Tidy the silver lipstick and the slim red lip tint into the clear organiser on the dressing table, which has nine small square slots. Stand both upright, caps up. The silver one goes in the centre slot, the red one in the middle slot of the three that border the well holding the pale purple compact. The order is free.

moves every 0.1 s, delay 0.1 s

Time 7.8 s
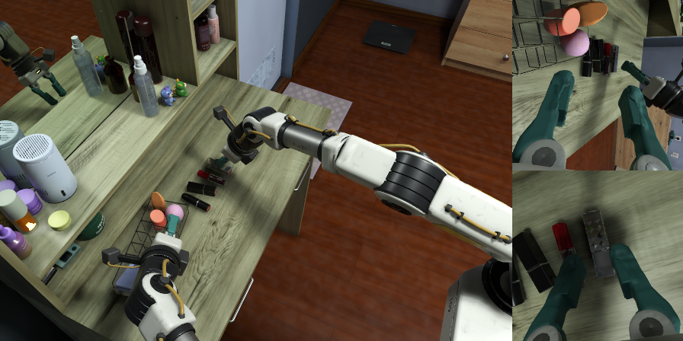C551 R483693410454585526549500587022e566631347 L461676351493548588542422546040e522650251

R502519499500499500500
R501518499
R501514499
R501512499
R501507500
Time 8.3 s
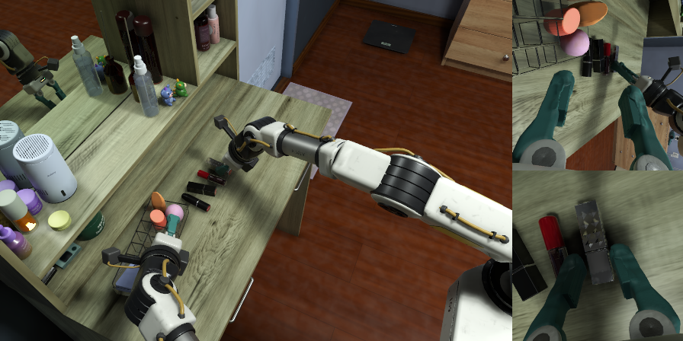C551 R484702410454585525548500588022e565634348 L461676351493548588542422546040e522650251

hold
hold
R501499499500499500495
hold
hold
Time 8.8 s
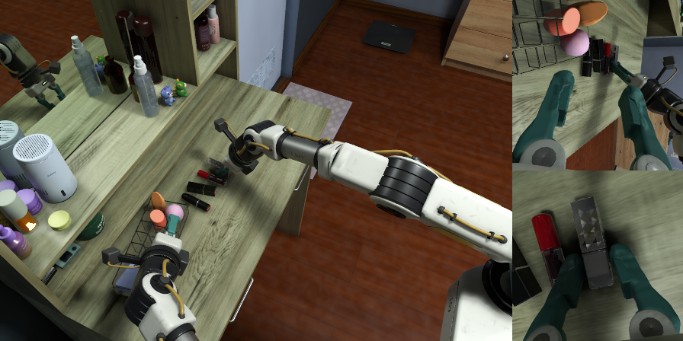C551 R484703410454585525547500588019e565635348 L461676351493548588542422546040e522650251

R501499499500500500496
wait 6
R501499499
hold
hold
R501489499
R501479498500500501500
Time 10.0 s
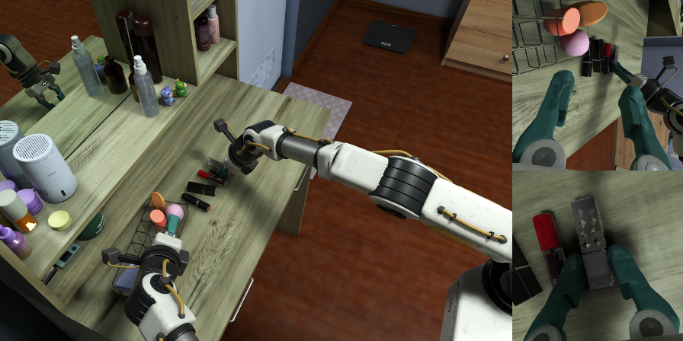C551 R483703410454585525547500588018e565635348 L461676351493548588542422546040e522650251

R500468492499497503500
R499466486498493505500
R497474478497489508500
R496487472497486510500
R495496468496484511500
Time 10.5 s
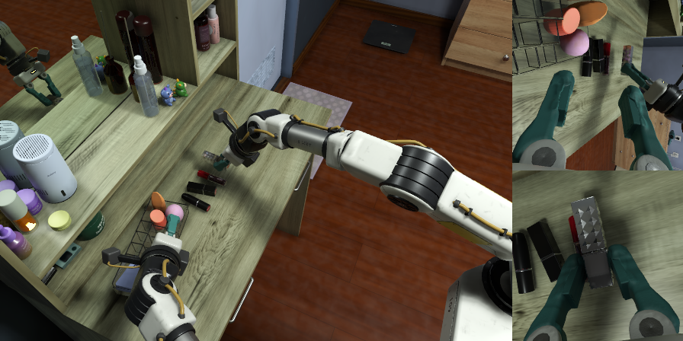C551 R482690404445582518538505592018e569623346 L461676351493548588542422546040e522650251

R495498467496483511500
R495497467496483511500e514489517
R495497467496483512500
R495496467495483512500
R495497467495483512500
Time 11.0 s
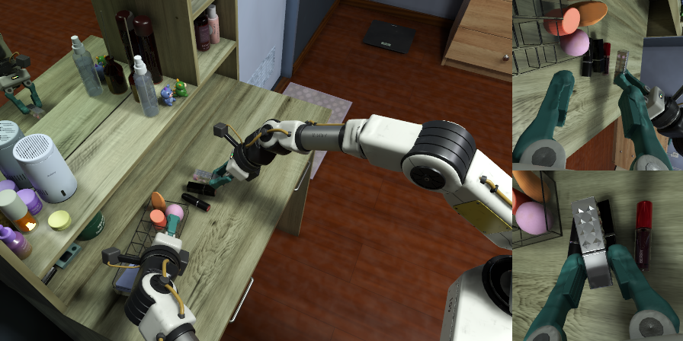C551 R479689387428569494507516598018e576617353 L461676351493548588542422546040e522650251

R496497467496483512500
R496497468496484512500
R497497468496484512500
R496497468495484512500
R496497468496483511500
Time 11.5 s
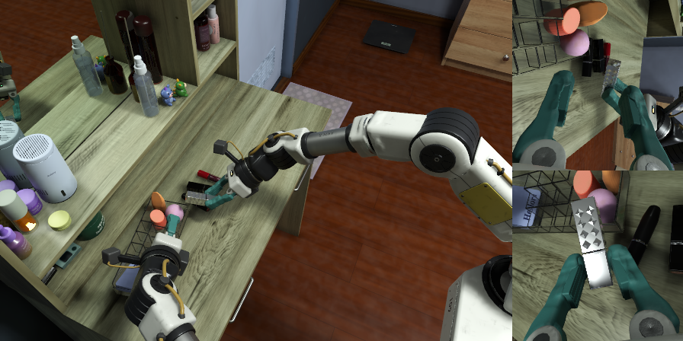C551 R477688372421554470478521595018e578618359 L461676351493548588542422546040e522650251

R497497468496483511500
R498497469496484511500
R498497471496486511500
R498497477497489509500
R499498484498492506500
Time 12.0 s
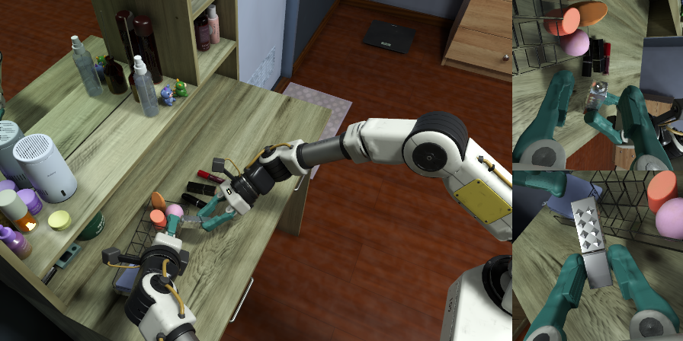C551 R475687359423539449454521586018e577624361 L461676351493548588542422546040e522650251

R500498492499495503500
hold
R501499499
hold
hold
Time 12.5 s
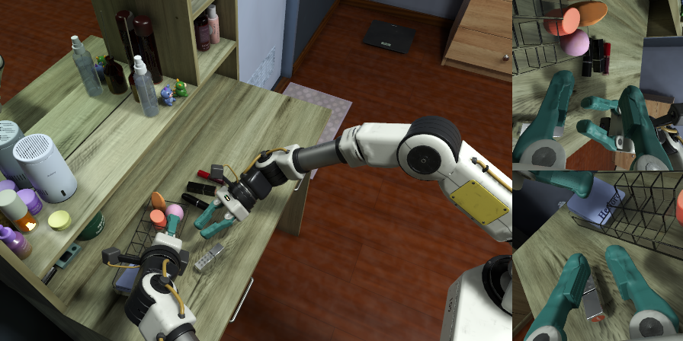C551 R475687356425535444448520583015e576626361 L461676351493548588542422546040e522650251

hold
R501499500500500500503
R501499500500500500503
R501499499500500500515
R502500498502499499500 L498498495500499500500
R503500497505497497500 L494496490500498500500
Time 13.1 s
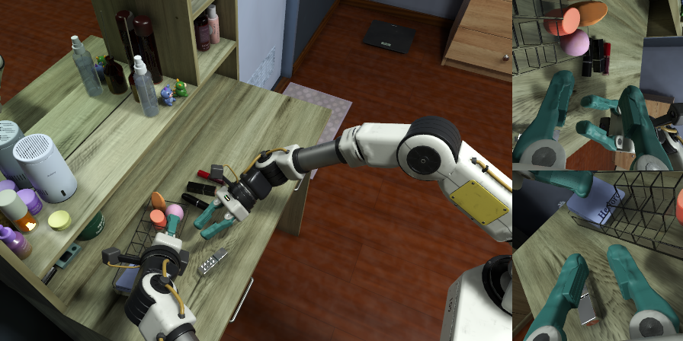C551 R475687356425535444448520583018e576626361 L461676351493548588542422546040e522650251

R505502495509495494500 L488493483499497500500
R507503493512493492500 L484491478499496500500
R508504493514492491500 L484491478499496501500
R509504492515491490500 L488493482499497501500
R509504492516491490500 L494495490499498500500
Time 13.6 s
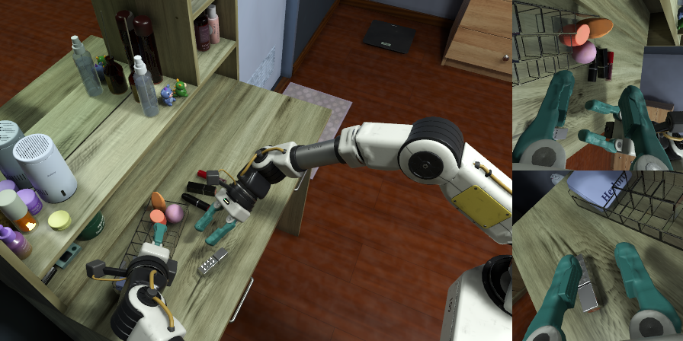C551 R478689354435552445441512580030e574622355 L455673343488549586540423549040e521648247

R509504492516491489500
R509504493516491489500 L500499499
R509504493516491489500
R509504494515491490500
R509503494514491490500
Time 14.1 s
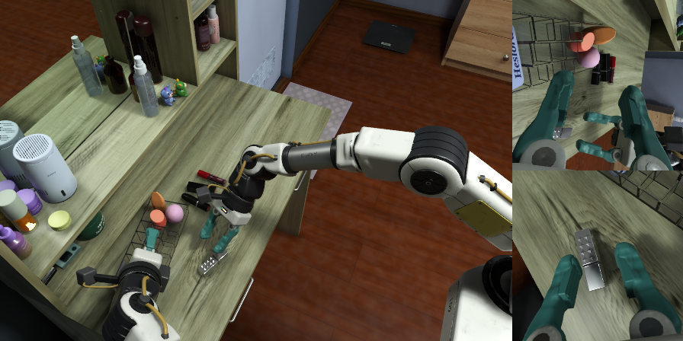C551 R481691350454576453431503572030e571619346 L453673341487549586539423550040e521648247

R508502495512493492500
R506502496509495494500
R504501497506497496500
hold
hold
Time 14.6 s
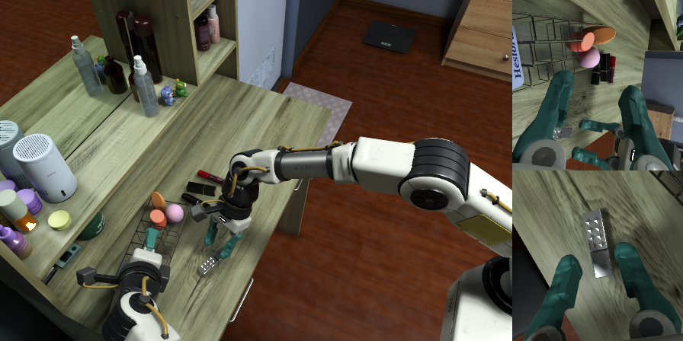C551 R484693349467587462425500566030e570618341 L453673341487549586539423550040e521648247

hold
R501508500499502501500
R501516501499503501500
R502520501
R501517501500501500500
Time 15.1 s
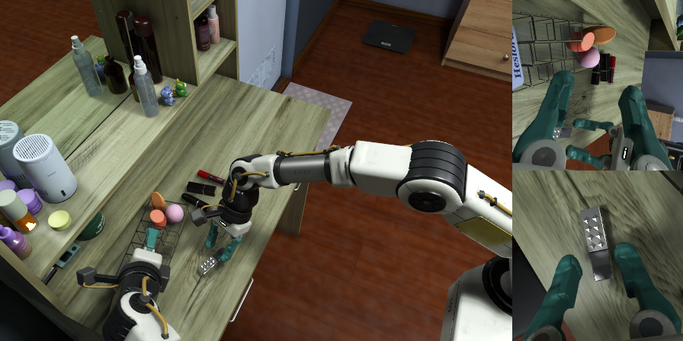C551 R484698349466586463426500568030e569620341 L453673341487549586539423550040e521648247

R501515499
R501512499
R501507499
hold
hold
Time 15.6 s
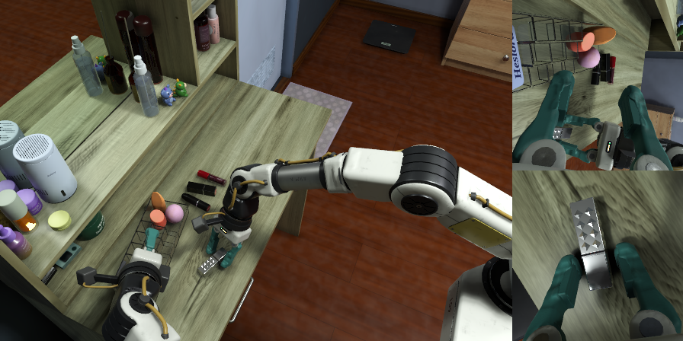C551 R484703349466586463427500568030e568622342 L453673341487549586539423550040e521648247

R501499500500500500487
hold
hold
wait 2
R502498500500500500496
hold
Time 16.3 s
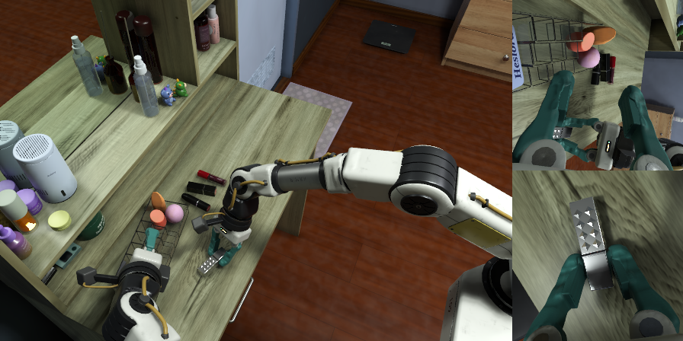C551 R484703349466586463427500568019e568623342 L453673341487549586539423550040e521648247

hold
hold
hold
R501490500
R500480500
R498468499497502502500
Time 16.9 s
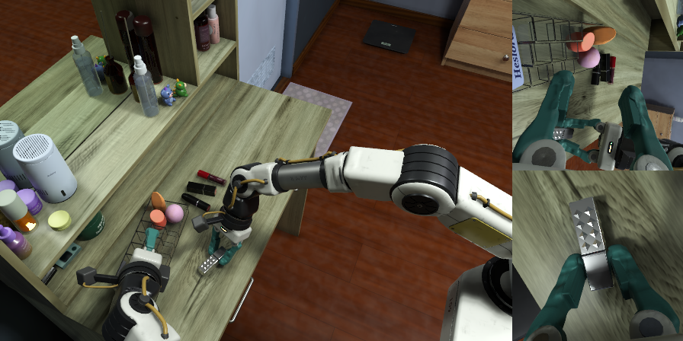C551 R484698349466586463427500568018e568621341 L453673341487549586539423550040e521648247

R495465499494503504500
R491472498490504507500
R487484498486505508500
R485491498484506509500
R485493498484507510500
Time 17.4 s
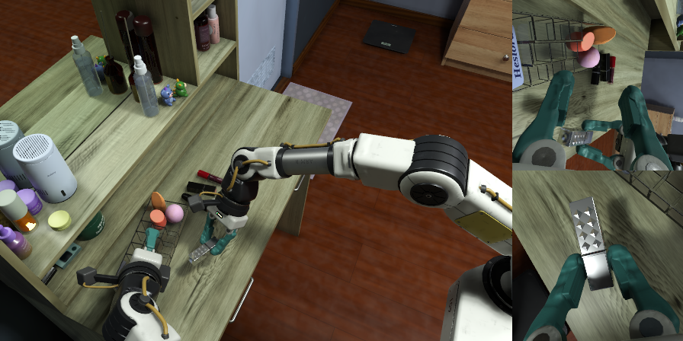C551 R479689348455576452431506573018e570620345 L453673341487549586539423550040e521648247

R485492498484507510500
R486493498484507510500e501514519 L502498499
R485493499484507510500
R485493499484507510500
R486493499484507510500
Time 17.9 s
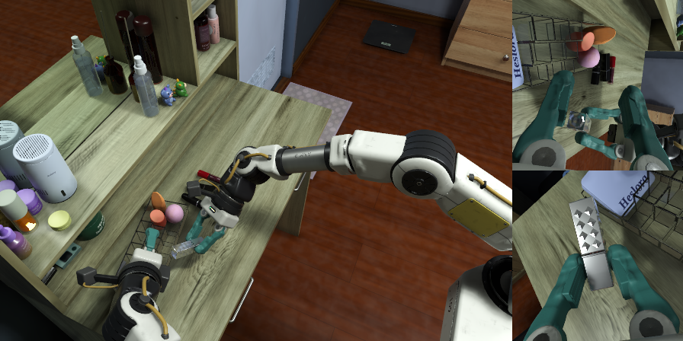C551 R471686347439553441438515577018e571625353 L453673341487549586539423550040e521648247

R487493499486507509500
R491495499489505507500
R494496500492503505500
R498497500
R500498500
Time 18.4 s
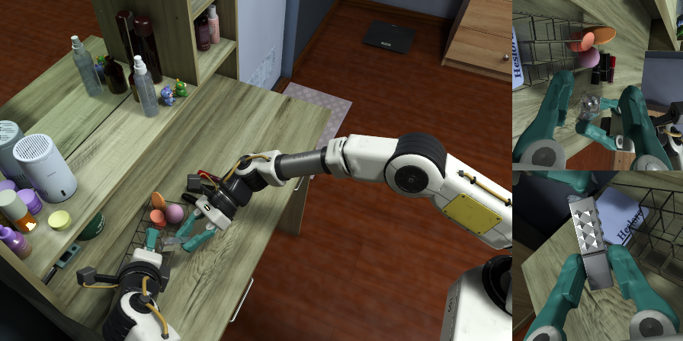C551 R467684347430536438442522578018e570631356 L453673341487549586539423550040e521648247

hold
R501499499500501500500
hold
hold
hold
L507504502500500501500
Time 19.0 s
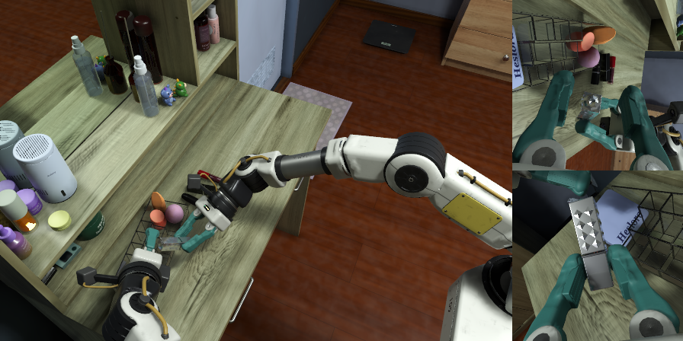C551 R467684347430536439443522579018e570630356 L453673341487549586539423550040e521648247

L512508505
L515511506
L515510506
L513508505
L511506504
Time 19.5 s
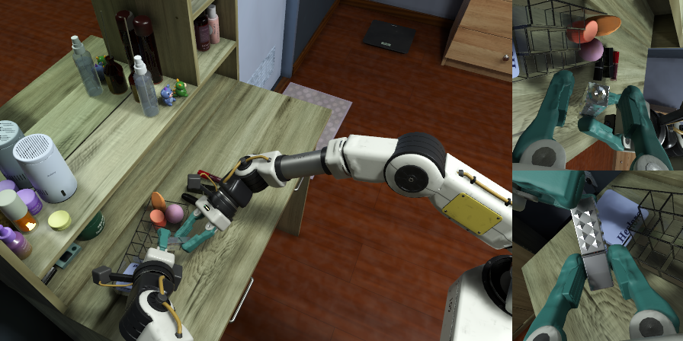C551 R467684347430536439443522579018e570630356 L459677344487549586540423550040e521648243

L507503502
hold
hold
L501499500500500501477
hold
hold
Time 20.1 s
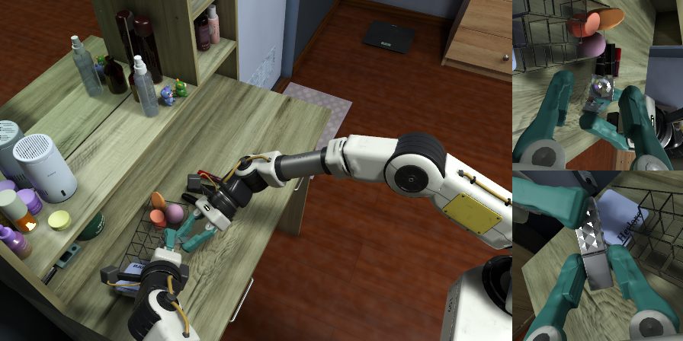C551 R467684347430536439443522579018e570630356 L460679344486549586540423550040e521649242

hold
hold
hold
L501499500500500500496
hold
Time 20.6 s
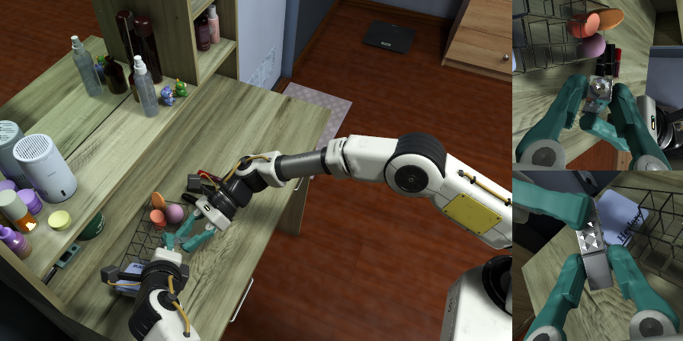C551 R467684347430536439443522579018e570630356 L460679344486549586540424550018e521648242

hold
hold
R502499500500500500516
hold
hold
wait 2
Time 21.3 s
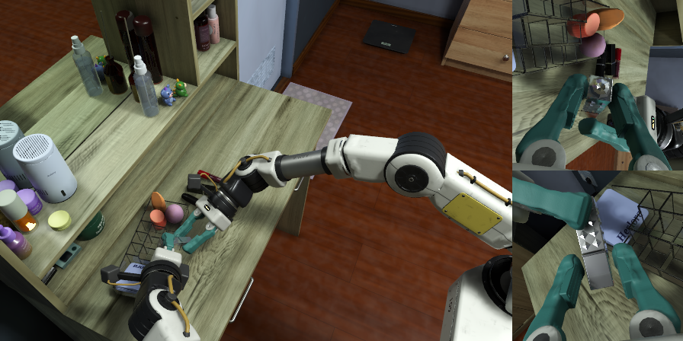C551 R467684347430536439443523579034e571630356 L460679344486549586540424550018e521649243

hold
R505496503 L498495498
R512493510 L491490495499499501500
R519491519501503498500 L488488496496497504500
R522493528502507495500 L489492500493494507500
R520498533504512492500 L493496505490491510500
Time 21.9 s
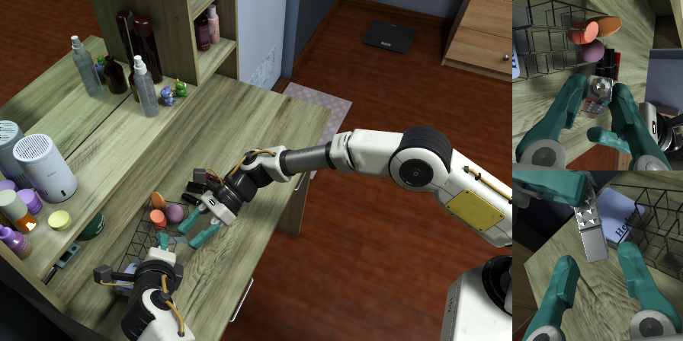C551 R471682352429538441445523580034e575624358 L457676343483552584541426553018e521645245

R514503532505515490500 L495499506489490512500
R510506531505517488500 L496500507488489513500
R508507530505517488500 L496501506488489513500
R508507530506518488486 L496500507488489513500
R508507529506518488500 L496500507488489512500
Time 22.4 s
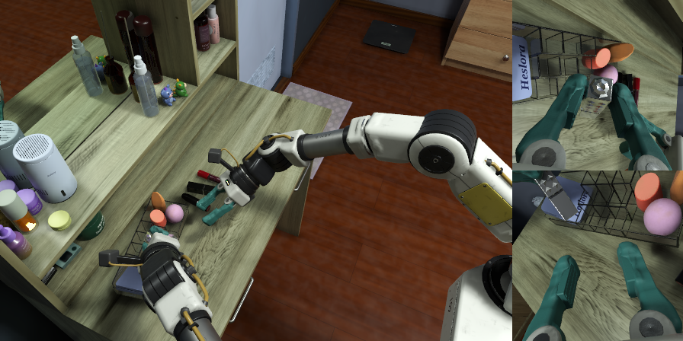C551 R477685369425556466474523594034e578617356 L453676347457561567543448574018e525631252

R508506529506518488500 L496499507488489512500
R509507530506518488500 L496499506488489513500
R509508530506517488500 L496498506488489513500
R509508529506518488500 L496498506488489513500
R508507529506518487500 L496498506488489512500e520501539
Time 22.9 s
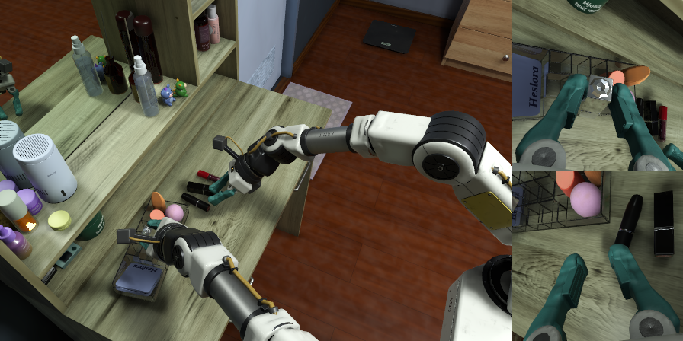C551 R481688382430571490503517598020e576614349 L451676350437561548538470587018e534623269

R509507529506518487500 L497499506488489513500e518507537
R509507529506517488500 L497498506488489513500
R509506528506517489500 L497499506489489512500
R508505523505515490500 L498499505490491510500
R506504517504512492500 L499500504493493508500
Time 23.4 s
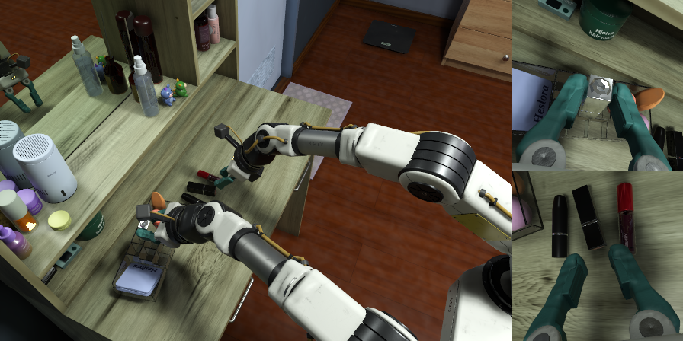C551 R484692396445583514533505594020e569619342 L449676353420554525526493596018e540628283

R504502510503507495500 L500500502495496505500
R503501504502503497500 L501499500498498503500
L502499499499499501500
R501499499
hold
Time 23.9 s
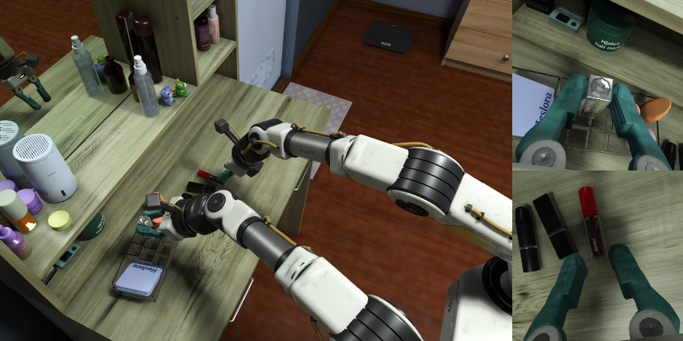C551 R486693400453585522541500591020e567622341 L448676354415550518521500598018e541631286

hold
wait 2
L501499498
L501499497
hold
hold
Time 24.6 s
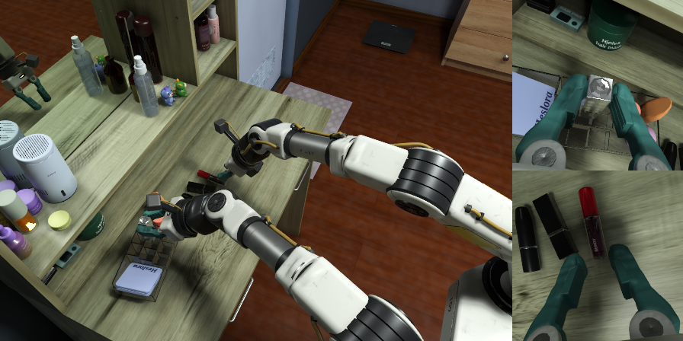C551 R486693400453585522541500591020e567622341 L448676354415550518521500598018e541631286

hold
R501508499500501500500 L501505499498500500500
R502517498 L502513500497500499500
R502522498 L502520500497500499500
R501521499500501500500 L501523500
R497514501 L501521499
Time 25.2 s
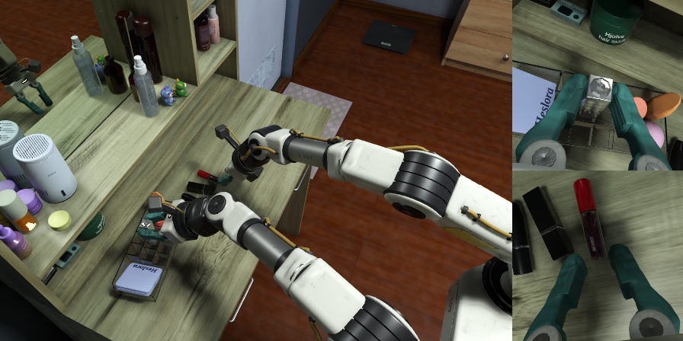C551 R486699400453585522542500591020e566625341 L448681354416552516521503598018e541635287

R493508502 L501518498
R492502504 L501514498
R493501503 L501509498
R496500502 L502505499
R498499500
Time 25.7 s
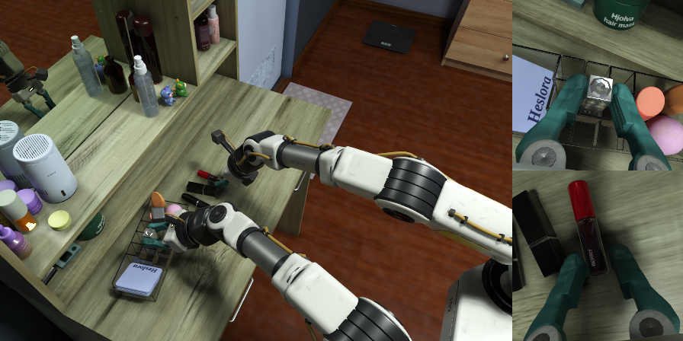C551 R482703401453586522542500591020e564631343 L448689354416552516521504598018e541639288

hold
hold
R501499499500500500495 L501499498500500500514
hold
hold
hold
